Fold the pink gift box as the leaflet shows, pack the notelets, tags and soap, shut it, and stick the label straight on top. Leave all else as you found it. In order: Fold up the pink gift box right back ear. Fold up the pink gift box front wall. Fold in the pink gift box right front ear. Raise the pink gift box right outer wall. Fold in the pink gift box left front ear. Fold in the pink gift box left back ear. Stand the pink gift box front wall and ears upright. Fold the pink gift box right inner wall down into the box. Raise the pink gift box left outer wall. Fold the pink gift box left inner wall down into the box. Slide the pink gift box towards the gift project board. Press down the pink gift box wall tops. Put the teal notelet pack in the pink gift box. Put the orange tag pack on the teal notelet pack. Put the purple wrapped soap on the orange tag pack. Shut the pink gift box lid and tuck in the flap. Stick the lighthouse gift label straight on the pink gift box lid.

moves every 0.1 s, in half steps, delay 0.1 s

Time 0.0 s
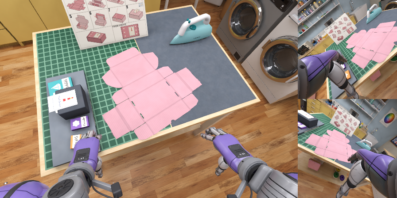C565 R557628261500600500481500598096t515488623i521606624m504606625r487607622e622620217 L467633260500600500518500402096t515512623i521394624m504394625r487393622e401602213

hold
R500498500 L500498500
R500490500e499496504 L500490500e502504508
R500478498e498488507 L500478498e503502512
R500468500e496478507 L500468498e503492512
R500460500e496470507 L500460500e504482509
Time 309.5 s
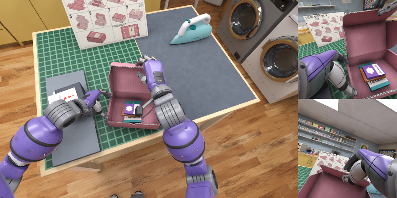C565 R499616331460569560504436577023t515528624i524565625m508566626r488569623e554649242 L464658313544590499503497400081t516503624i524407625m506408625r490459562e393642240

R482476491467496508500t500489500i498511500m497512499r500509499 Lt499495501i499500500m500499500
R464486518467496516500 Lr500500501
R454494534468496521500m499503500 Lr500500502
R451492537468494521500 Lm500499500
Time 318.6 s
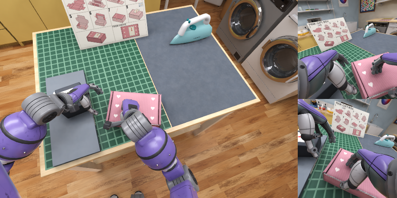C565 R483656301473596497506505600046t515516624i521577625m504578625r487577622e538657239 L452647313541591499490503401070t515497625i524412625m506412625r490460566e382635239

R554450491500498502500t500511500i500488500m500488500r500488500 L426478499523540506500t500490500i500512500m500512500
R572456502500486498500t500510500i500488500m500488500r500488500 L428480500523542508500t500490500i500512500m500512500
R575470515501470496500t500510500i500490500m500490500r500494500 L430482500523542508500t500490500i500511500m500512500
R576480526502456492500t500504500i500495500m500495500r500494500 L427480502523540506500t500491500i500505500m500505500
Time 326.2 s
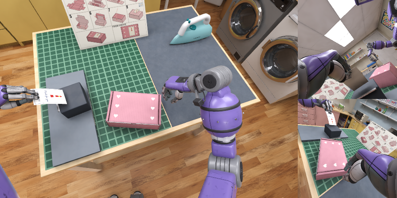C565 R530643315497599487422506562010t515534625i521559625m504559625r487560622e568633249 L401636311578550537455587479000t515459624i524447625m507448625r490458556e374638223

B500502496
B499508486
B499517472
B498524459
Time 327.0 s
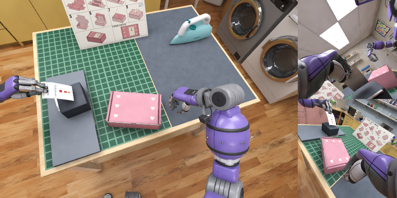C565 R537643301494599488434505575010t515534625i521559625m504559625r487560622e563633230 L409636320584550523452587487000t515459624i524447625m507448625r490458556e367639238

B499510482
hold
hold
hold
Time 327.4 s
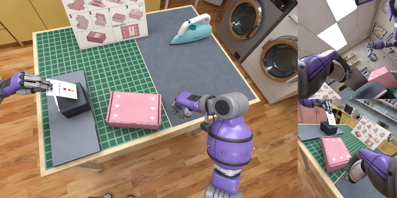C565 R538643299494599488436505577010t515534625i521559625m504559625r487560622e562633226 L412636322584550520451587489000t515459624i524447625m507448625r490458556e366639241

hold
hold
hold
hold
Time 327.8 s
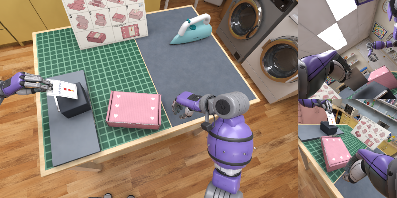C565 R538643299494599488436506577010t515534625i521559625m504559625r487560622e562633227 L411636322584550520451587488000t515459624i524447625m507448625r490458556e367639241

R487500531500488500500 L536496496491486516500
R469500563500476500500 L571492489483474529500
R463500576500472500500 L587488484478468535500
R467500571502474500500 L587486484478466535500
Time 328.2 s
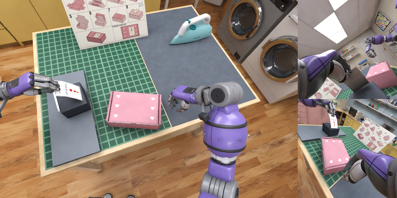C565 R533643309495599487427506568010t515534625i521559625m504559625r487560622e557629238 L423636321571566526440575472000t516459624i524447624m507448624r490458556e361638234

R478500545502484500500 L585486484483468531500
R491500518 L583486484485470529500
L583488482483470529500
L581488484483470531500
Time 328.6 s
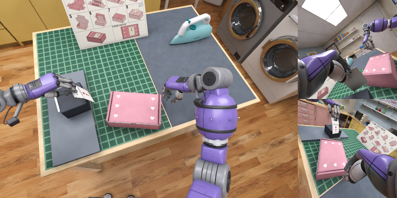C565 R531643315496599487422505562010t515534625i521559625m504559625r487560622e553626243 L439634317547584528434555449000t516459624i524447624m507448624r490458556e354627238

L585488488483468531500
L586488492485466529500
L585492490495466520500
R500500500500498500500 L585500484514466507500
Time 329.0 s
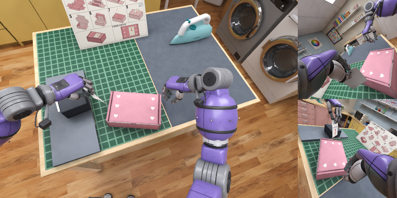C565 R531643315496599487422505562010t515534625i521559625m504559625r487560622e554627243 L456633315523593528439536429000t516459624i524447624m507448624r490458556e370630254

L583508480528466493500
L587510478537466486500e593574484
L587512480539466484500
L589512480541466486500
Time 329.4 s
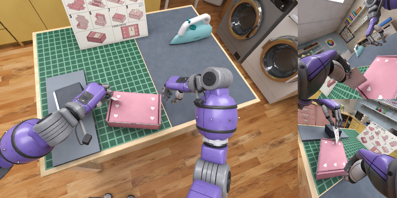C565 R531643315497599487421505562010t515534625i521559625m504559625r487560622e553626244 L473634312520583553461556427000t516459624i524447624m507448624r490458556e389644252

L587514480541466486500
L587516480541466486500e610550449
L589518480541468486500e608534453
R500500500 L589516480541468486500e608516465
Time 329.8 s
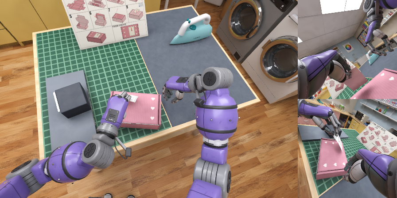C565 R531643315497599487421505562010t515534625i521559625m504559625r487560622e553626244 L491636309512562577485578439000t516459624i524447624m507448624r490458556e413655242

L569524481533476489500e579500488
L537540484518488495500e532498497
L507552486e498504494
L497554484e491510486
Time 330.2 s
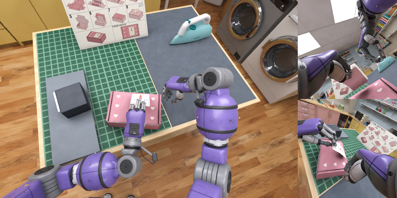C565 R531643315496599487421505562010t515534625i521559625m504559625r487560622e554626244 L500643306505550587496587451000t516459624i524447624m507448624r490458556e422655240

L497548482e491510482
L499544482e493510484
L499536484
L499532486
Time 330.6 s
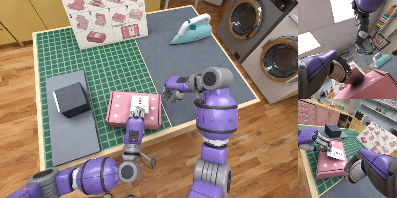C565 R531643315496599487421505562010t515534625i521559625m504559625r487560622e553626244 L499651303505550587495587450000t516459624i524447624m507448624r490458556e421657237

L498522492
L500514496
L500508500
L500504500
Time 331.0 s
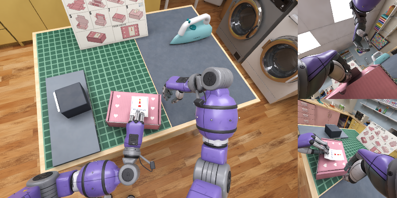C565 R531643315496599487421505562010t515534625i521559625m504559625r487560622e554626244 L499655301505550587495587450000t516459624i524447624m507448624r490458556e420658235

hold
hold
hold
R460506506
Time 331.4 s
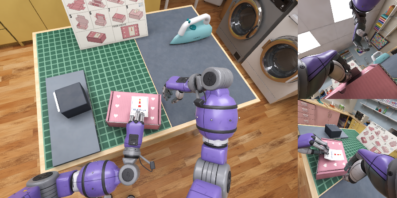C565 R531643315496599487421505562010t515534625i521559625m504559625r487560622e554626244 L499656301505550586495587450000t516459624i524447624m507448624r490458556e420658235

R419514510
R395520513
R403524514
R421544510
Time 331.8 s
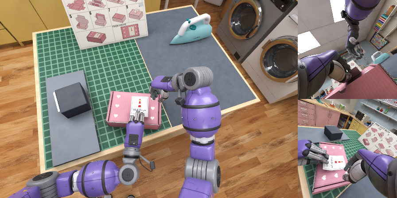C565 R512647317497599487421506562010t515534625i521559625m504559625r487560622e546630247 L499656301505550586495587450000t516459624i524447624m507448624r490458556e420658235

R444564509
R472558505
R492534502
R500518500
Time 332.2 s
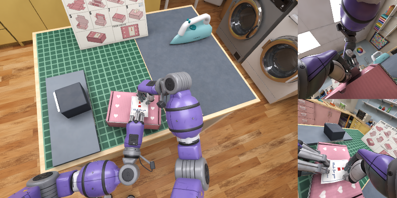C565 R505657319497599487421505562010t515534625i521559625m504559625r487560622e541635246 L499656301505550586495587450000t516459624i524447624m507448624r490458556e420658235

R500512500
R500510500
Rm500502501
Rm500503502
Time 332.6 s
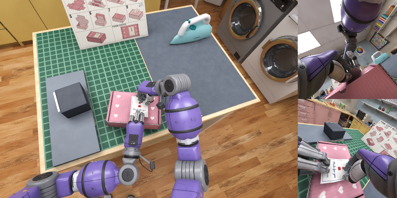C565 R505658319496599488421505562009t515534625i521559625m504557624r487558621e541635246 L499656301505550586495587450000t516459624i524447624m507448624r490458556e420658235

R502508498m500504502r500502501
Lt500494498i500502500m499503499
Rm499505503r500503501 Lt500498500i500501500m500501500
Rm499506503 Lt500501500i500499500m500499500
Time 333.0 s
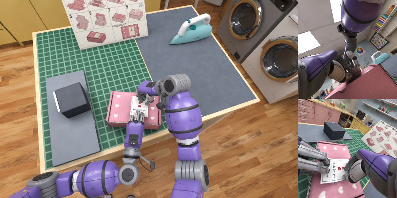C565 R505658319496599488421505562009t515534625i521559625m504557624r488559621e541635245 L499656301505550586495587450000t516459624i524447625m506448625r490458556e420658235

Lt500501500
Rm499506503r500503501 Lt500502500i500498500m500498500
Rm499507503 Lt500503500i500497500m500497500
Lt500507500i500494500m500493500r500501501
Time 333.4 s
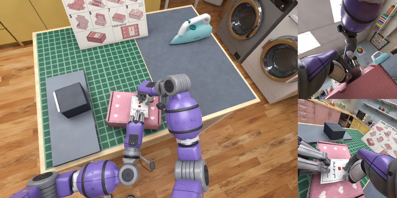C565 R505658319496599488421505562009t515534625i521559625m504557624r488559621e541636245 L499656301505550586495587450001t516462624i524445625m506446625r490458556e420658235

Rm500507504 Lt500508500i500494500m500493500r500501505
Rm500507504 Lt499508500
Rm500508504 Lt499506500r500501506
Lr500501505
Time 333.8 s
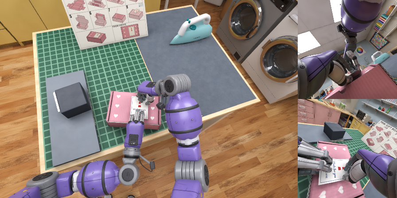C565 R505658319496599488421505562010t515534625i521559625m504558624r488560622e541635245 L499656301505550586495587450016t516470624i524439625m506439625r490459562e420658235

Li500499500r500501504
Rm499509504
Lt499502501i500499501r500500501
Rm499510505
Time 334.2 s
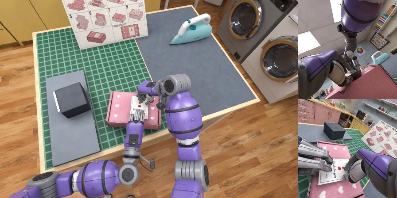C565 R505658319496599488421505562010t515534625i521559625m504558624r488560622e541635245 L499655301505550586495587450017t516470624i524438625m506439625r490460565e420658235

Lt498501501
Rm500510505 L500498498
Rm500511505r499501500 L500494492t499500500
L499492484
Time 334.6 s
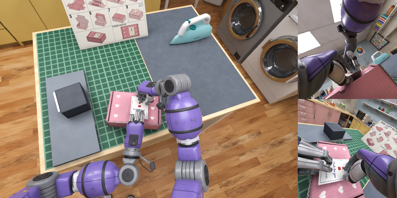C565 R505658319496599488421505562009t515534625i521559625m504557625r488561622e541635245 L499655301505550586495587450017t515471625i524438626m506439625r490460566e420658235

L497492472t499499500
Rm499512504r500499500 L498492458
Rr501498500 L498490452t499499499
L498492454t500498499e499506482
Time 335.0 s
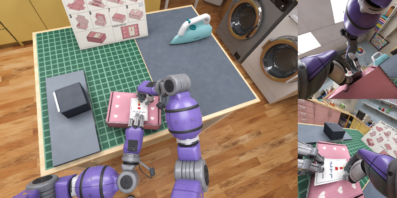C565 R505658319496599488421504562010t515534625i521559625m504559625r487561622e541635245 L499653293506550586495587450016t514470625i524438626m506439625r490460566e419660231

L498494458e499506486
L499496474
hold
L500500502
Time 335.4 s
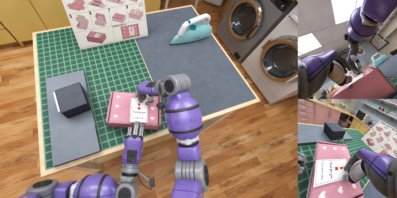C565 R505658319496599488421504562011t515534625i521559625m504560625r488560622e541636245 L498652287506550586495587450015t515468624i524438626m506439625r490460566e419661229

hold
Rm499510505
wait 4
R502502498 L477482485t500506500i500494499m500493500
R496494498 L449462472t500511500i500489499m500488500
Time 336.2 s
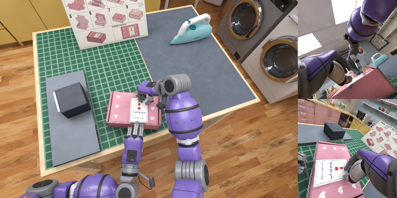C565 R505657319496599488421505562011t515534625i521559625m504560626r488560622e541635245 L497651286505550586495587450017t515469624i524437626m506437625r490460566e418661229

R468494501 L429458479t500516500i500484500m500484500
R442500501 L422464497t500518500i500483500m500483500e432496503
R454510502m500502500 L417468510e425490511
R482518501m500501500 L415468516e421486510
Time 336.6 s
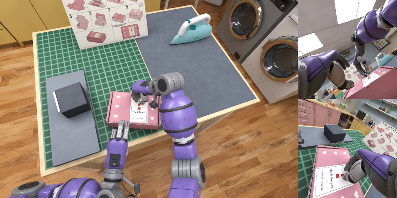C565 R497656319496599487421505562014t515534625i521559625m503566629r488560622e539636247 L483644284506550586495586450052t515486624i524420625m507420625r490460566e408661228

R498510498m500501500 L415470516i500498500e422484506
R502498490m500501501 L423472515e428482505
R500496462 L450482510e454486502
R497500436m501499500 L482494503e484494501
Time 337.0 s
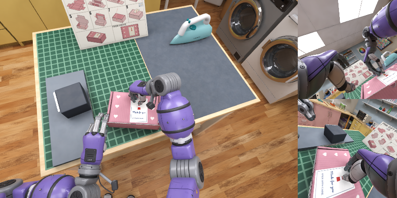C565 R496657316497599487421505562013t515534625i521559625m503564628r488560622e539637245 L466638287506550586495587450060t514491624i524416625m507416625r490460566e389657230

R498512446m501496498
R501518478m500496498
R502506498m500497499
R502494494m500498500
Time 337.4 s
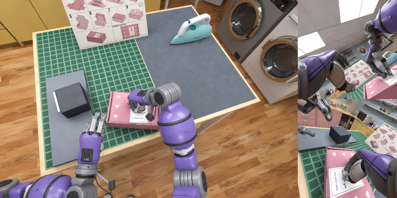C565 R496658309496599488421505562011t515534625i521559625m504560625r488560622e541641240 L466638287505550587495587450060t514491624i524416625m507416625r490460566e389657230

R502492464
R499498436
R498510448m500501500
R499518480m500501500
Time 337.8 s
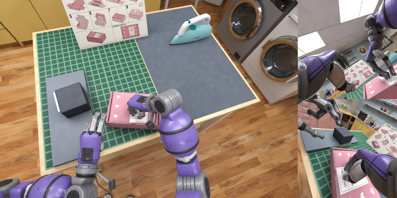C565 R496658300497599488421505562010t515534625i521559625m504559625r488560622e544644234 L466638287506550587495587450060t514491624i524416625m507416625r490460566e389657230

R498506500
R506492500
R532490499
R554496498
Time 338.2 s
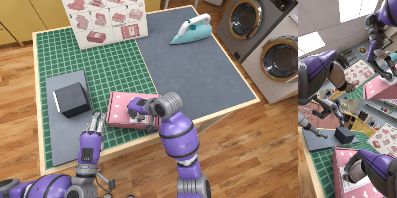C565 R498657300497599487421505562010t515534625i521559625m504559625r488560622e545643234 L466638287505550586495587450060t514491624i524416625m507416625r490460566e389657230

R544510498e515500485
R518516499
R502504500
R500492506
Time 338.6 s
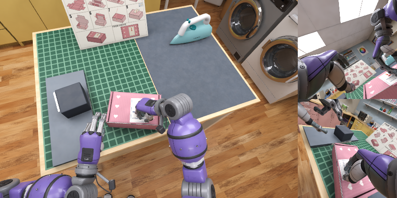C565 R504658299496599487421505562010t515534625i521559625m504559625r488559622e547643231 L466638287505550586495587450060t514491624i524416625m507416625r490460566e389657230

R502490536
R503494564
R502508552
R501516524
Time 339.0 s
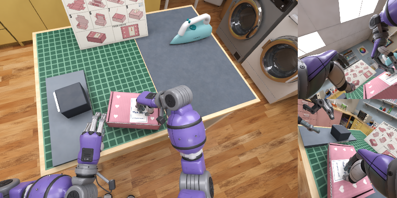C565 R504658309496599487421505562010t515534625i521559625m504559625r488560622e545640238 L466638287505550586495587450060t514491624i524416625m507416625r490460566e389657230

R500514502
hold
hold
Rm500502502r499502500
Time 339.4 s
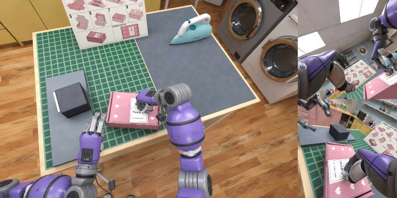C565 R504658309496599488421505562010t515534625i521559625m504558624r488559621e544640238 L466638287505550586495587450060t514491624i524416625m507416625r490460566e389657230

R502506498t500497499i500503500m499506502r499506500
R502488498t500492499i500508500m499513502r499511500
R508468496t500486500i500514500m499518502r500516500
R537454488t500483500i500517500m500522500r501517500
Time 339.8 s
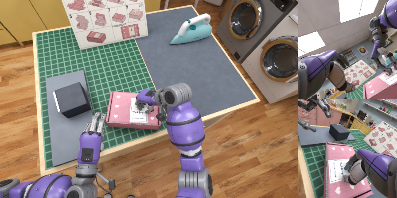C565 R505655309497599487421505562026t515527624i521567625m503569626r487569621e545639239 L466638287505550586495587450060t514491624i524416625m507416625r490460566e389657230

R567456477t500484500i500515500r501514500
R587458472t500490500m501507499
R589460470
R587460472e559464471
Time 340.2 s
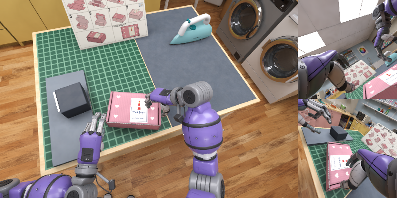C565 R521646304496599487421505562055t515512624i521582625m504583625r488583621e554634235 L466638287506550586495587450060t514491624i524416625m507416625r490460566e389657230

R587460472e563456469
R591460472e566448463
R583462472e552454466
R555474482e531470479
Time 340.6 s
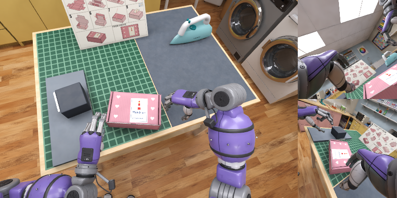C565 R539638298496599487421505562056t515511624i521582625m504583625r488583621e567625228 L466638287506550587495587450060t514491624i524416625m507416625r490460566e389657230

hold
hold
hold
R500500500
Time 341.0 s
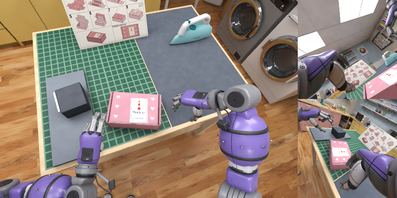C565 R541637297496599487421505562056t515511624i521582625m504583625r488583621e568624227 L466638287505550586495587450060t514491624i524416625m507416625r490460566e389657230

hold
hold
hold
hold
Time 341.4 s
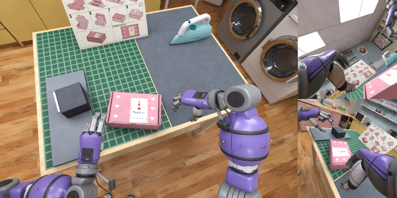C565 R541637297496599487421505562056t515511624i521582625m504583625r488583621e568624227 L466638287505550586495587450060t514491624i524416625m507416625r490460566e389657230

hold
hold
hold
hold
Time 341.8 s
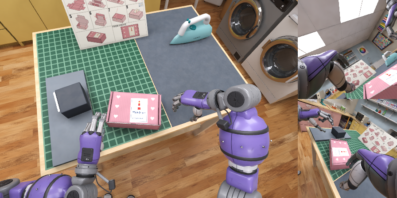C565 R541637297496599487421505562056t515511624i521582625m504583625r488583621e568624227 L466638287505550586495587450060t514491624i524416625m507416625r490460566e389657230

done
